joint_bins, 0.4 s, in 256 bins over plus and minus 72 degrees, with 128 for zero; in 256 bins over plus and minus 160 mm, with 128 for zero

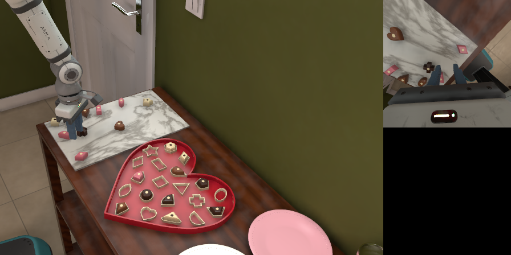R joints -7 22 138 -1 19 48, 409 44 850, 1 -1 -100, -64 -77 0, 31. Torso joints 482. Base. Camera 270 -938 1657, 38 68 -63, 90 -43 8

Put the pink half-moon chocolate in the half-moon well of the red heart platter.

113 131 131 127 122 144 71 128 128 128 128
